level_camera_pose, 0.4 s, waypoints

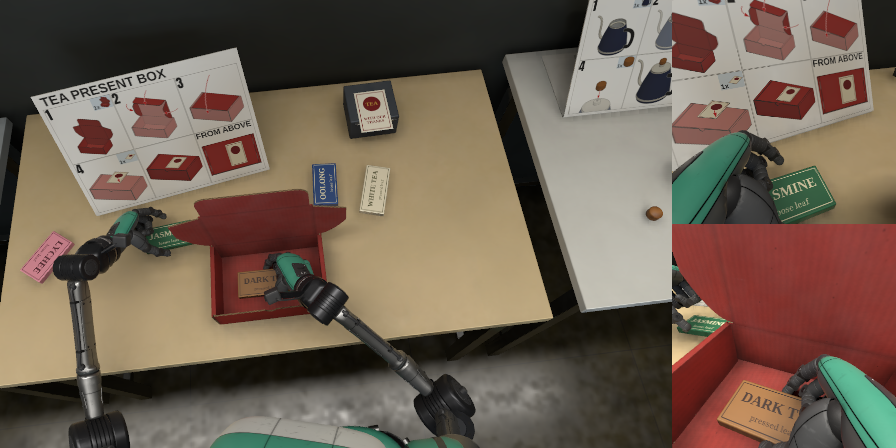R -153 1079 325, -56 83 -6, -13 -1 99, 36, tips 17 11 125, 15 80 125, 6 45 63, -11 43 56, -22 42 51. L -391 1055 428, 55 83 13, 23 0 -97, 51, tips 15 -1 125, 15 -92 125, 6 -43 75, -10 -40 66, -22 -39 60. Base. Camera 1898, 0 92 39, 100 0 0
R462770331444583494487499599036t500500500i500500500m500500500r500500500l500500500 L402764357555583513523500403051t500500500i500500500m500500500r500500500l500500500 B500500500

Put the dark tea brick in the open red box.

R462771331444583494487499599044t500494500i500507500m500500502r500499501 L402764357555582514523501403051m500500499
